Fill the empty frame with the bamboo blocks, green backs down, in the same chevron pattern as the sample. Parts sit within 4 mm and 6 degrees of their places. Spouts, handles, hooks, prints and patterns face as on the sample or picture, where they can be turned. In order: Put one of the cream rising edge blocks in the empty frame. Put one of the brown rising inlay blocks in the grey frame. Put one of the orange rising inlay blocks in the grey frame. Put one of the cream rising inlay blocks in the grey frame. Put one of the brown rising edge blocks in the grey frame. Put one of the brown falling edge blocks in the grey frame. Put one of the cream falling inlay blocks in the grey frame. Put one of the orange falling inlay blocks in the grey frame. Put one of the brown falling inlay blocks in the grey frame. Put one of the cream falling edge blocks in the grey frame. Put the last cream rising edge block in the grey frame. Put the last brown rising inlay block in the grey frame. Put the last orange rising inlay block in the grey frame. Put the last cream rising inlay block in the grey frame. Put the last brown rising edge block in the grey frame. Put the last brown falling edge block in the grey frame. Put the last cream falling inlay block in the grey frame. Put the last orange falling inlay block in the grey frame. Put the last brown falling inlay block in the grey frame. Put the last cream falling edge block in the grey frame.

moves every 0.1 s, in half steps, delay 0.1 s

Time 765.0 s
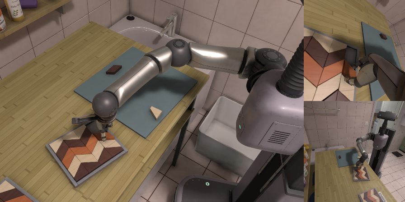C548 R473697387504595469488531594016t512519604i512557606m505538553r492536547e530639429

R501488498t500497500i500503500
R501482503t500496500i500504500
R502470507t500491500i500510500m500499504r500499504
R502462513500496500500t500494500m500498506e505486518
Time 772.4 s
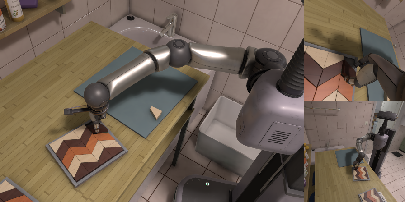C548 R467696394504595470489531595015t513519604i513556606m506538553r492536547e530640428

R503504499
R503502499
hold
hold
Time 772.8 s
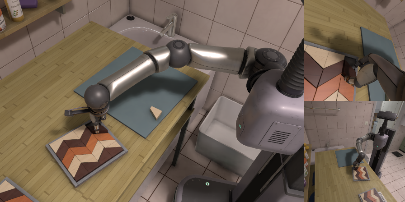C548 R467697394504595470489531595015t513519604i513556606m506538553r492536547e530640428

hold
Rt500509498i501490497
R501496496t500503499i500497499
Rt500499500i500501500
R501494496t500498500i500502500
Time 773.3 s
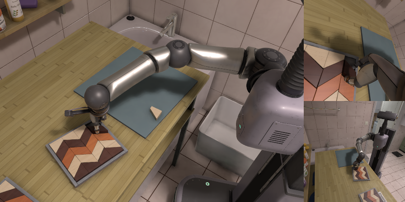C548 R467697394504595470489531595016t513519604i512556606m506538553r492536547e530640428

R503488499t500497500i500503500
R502482501t500496500i500504500
R506470502502498501500t500489500i501513499m500499504r500499504
R511460506503494499500t500485500i501517499m500500505r500498505
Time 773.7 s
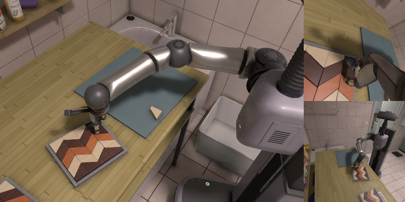C548 R467696393504595470489531595020t513516604i512560606m506538553r492536547e530639428

R526456511505486497500t500490500i500513500m500500505r500498505
R544456519508476494500m500500505r500499504e510476547
R567464528515462492500m500499504r500500503e517468564
R589470537520450490500e527454578
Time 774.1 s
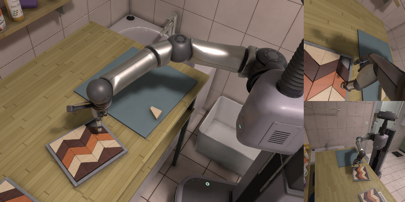C548 R470690395507596472484529594041t513503604i513576605m506537559r492533553e531636432

R609480546526438490500e536442585
R628490552529428488500r500500501e545434588
R640498556533422488500m500500501
R643506559535420490500
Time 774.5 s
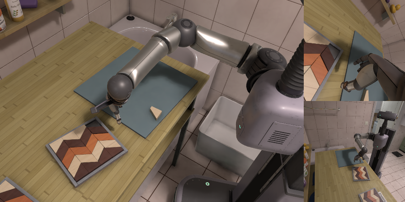C548 R487687403518598490454517587041t513503604i513576606m506536562r492534555e537626447

R638512555533426494500
R627520549530432497500e550480567
R607526541525442500500e540490551
R586528532521454500500e529502539
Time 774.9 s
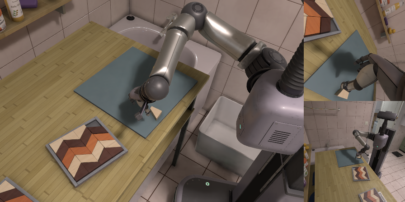C548 R505688411520597512427507568041t513503604i513576606m506536562r492534555e543621456

R560526522515466500500
R542522514510478501500
R523516505
R512508502503494499500
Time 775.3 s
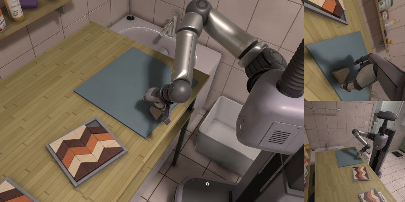C548 R516692416516595525414501551041t513503604i513576606m506536562r492534555e547621461

hold
hold
hold
hold
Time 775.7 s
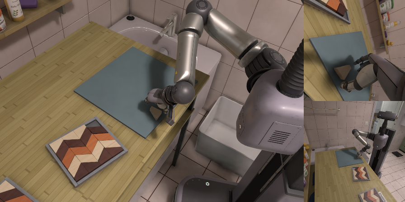C548 R518693417515595527413501549041t513503604i513576606m506536562r492534555e548622462

hold
hold
R499500497
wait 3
R500510500t499505501i500497500
R500520500i500496500
R500524500t500504500
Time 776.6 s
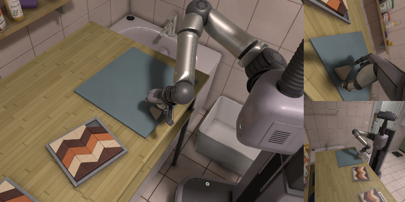C548 R518694417515595527413501549038t513505605i513574606m506536562r492534555e547622461

R500520500502500501500i500496500
Rt500501500i500496500
Rt500503500i500496500
Ri500496500
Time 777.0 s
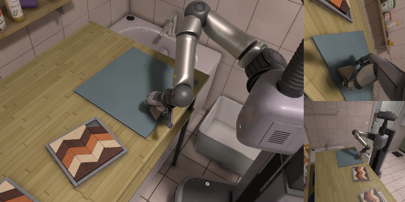C548 R518697417515595527413500549032t513508605i513570606m506536562r492534555e546623461

R501498498t500503500i500495500
R501488498t500504500i500495500
R501478498t500504500i500495500
R497464497500498500500t500501500i500497500
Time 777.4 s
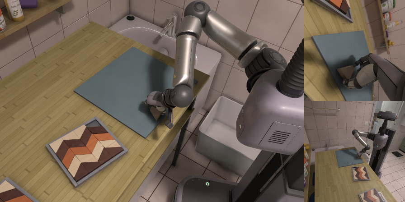C548 R518697417515595527413500549027t513511605i513565606m506536562r492534555e546623461

R491456495499494502500t500506499i501493499m500500499r500500499
R478454491499486502500t500510499i501489498m500500497r500500497e513480506
R463458486500476500500t500512499i501489498e511484506
R440468478500462500500t501513498i501488498m500500497e506488502
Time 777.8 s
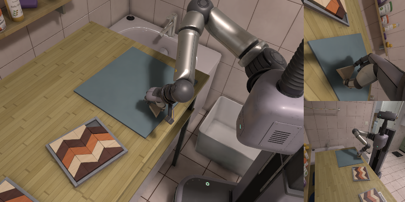C548 R516691416514595528411500545026t512511605i513563605m506536561r492534554e548620461

R421478472500448500500m500500497r500500498e503492499
R402488466501436503500t501513498r500500498e499498497
R386494461501426503500m500500497r500500498e496504499
R379496459501420503500
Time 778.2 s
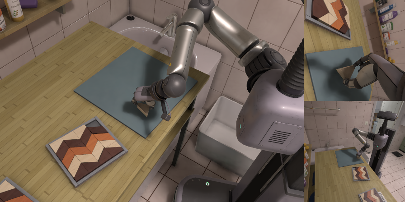C548 R504687412506595530402500521025t513512604i513563605m506536557r492534551e549619461

R372498459499416502500m500500497r500500498
R372498459499416504500
R372500459499416504500
R380504461499422504500m500501499r500501498e477524480
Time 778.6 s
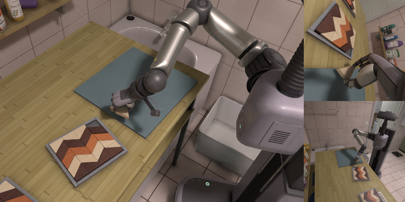C548 R484687406493595530402500478025t513512604i513563605m506536554r492534549e547620460

R392510465499428504500
R409518471499440504500
R428522477499452504500
R449524483499466504500m500501499r500501499
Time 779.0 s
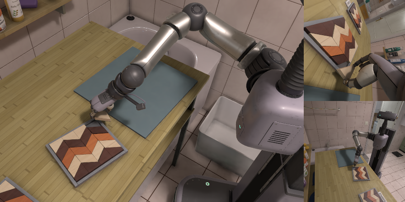C548 R467689401482595525417499444026t513512604i513563605m506537553r492535547e543623456

R466522489499478502500
R481516494
R491508495500494500500
hold
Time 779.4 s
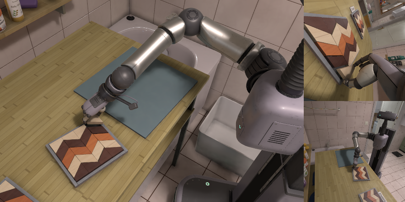C548 R462692400478595522424498435026t513512604i513563605m506538552r492536547e540626453

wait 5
R503498499
hold
hold
R501498498496500494500
R499498497492498491500
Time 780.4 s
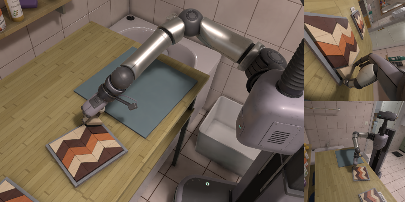C548 R461693399478595522425498434026t513512604i513563605m506538552r492536547e540627453

R499506497492498491500
R499514497
R501514496
R502510494498500499500
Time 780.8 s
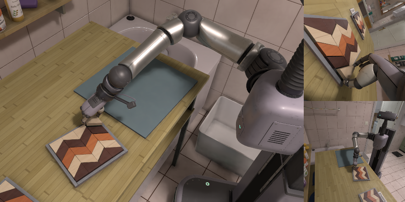C548 R461694399482597519425499434026t513512604i513563605m506538552r492536547e540628453

R502506494497500503500
R503504497494500506500
R504506499490500511500
R506508502487502515500
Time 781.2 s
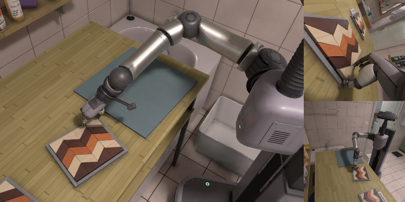C548 R461695399480597517425496434026t513512604i513563605m506538552r492536547e540628453

R506506502489500513500
hold
hold
hold
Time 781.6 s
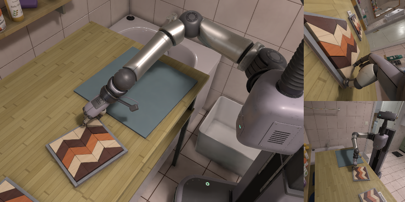C548 R462696399474596512426488434026t513512604i512564605m506538552r492536547e542630456

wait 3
R501498498t501506499i501494499
Rt500499500i500499500
R499496497t500499500i500502500
R499494497t500498500i500503500
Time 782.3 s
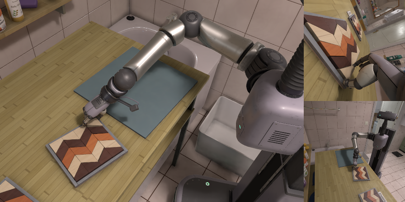C548 R462696399474596511426488434029t513510604i512565606m506538552r492536547e542630456

R501486498t500497500i500504500
R504478499500502500500t500493500i500508500m500499502r500499502
R511466506499504497500t500495500m500499505r500499504
R522458518496508492500t500498500r500498505
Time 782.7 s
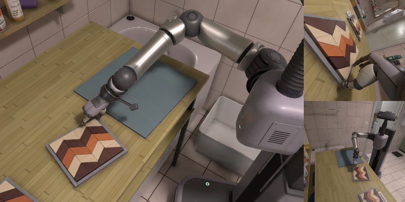C548 R462694399474596511425488434036t512506604i512571606m506537554r492535548e542629456

R550454541492516485500m500500505r500499505e542476547
R577454569487526475500m500500505r500500505
R600446587483532469500
R608438594479534466500m500500503r500500502
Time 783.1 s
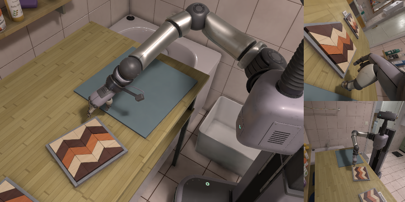C548 R471687407485599508418492444038t513505604i512574605m506537561r492534554e550625465

R594442579482530471500
R572454557486522479500
R545470531492514487500
hold
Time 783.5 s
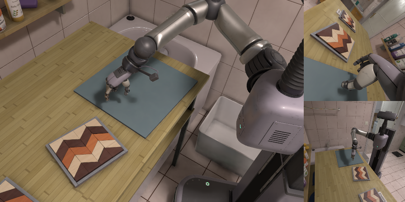C548 R483680417497600501411498455038t513505604i512574605m506537562r492534555e560622473

hold
hold
hold
hold
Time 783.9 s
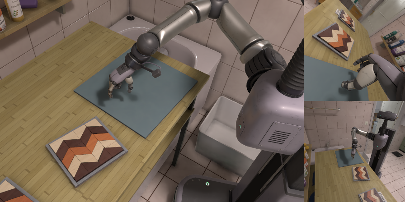C548 R485679418500600500410500457038t513505604i512574605m506537562r492534555e563621475

hold
hold
hold
hold
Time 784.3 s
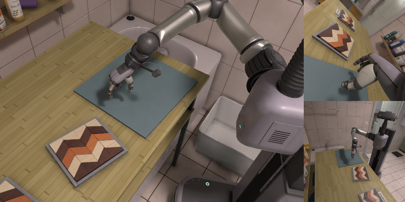C548 R485679419500600500410500457038t513505604i512574605m506537562r492534555e563621475

hold
hold
hold
hold
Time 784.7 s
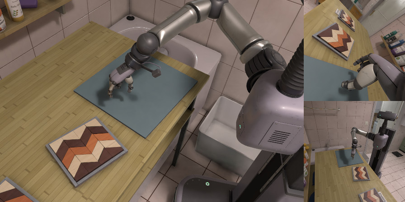C548 R485679419500600500410500457038t513505604i512574605m506537562r492534555e563621475

done
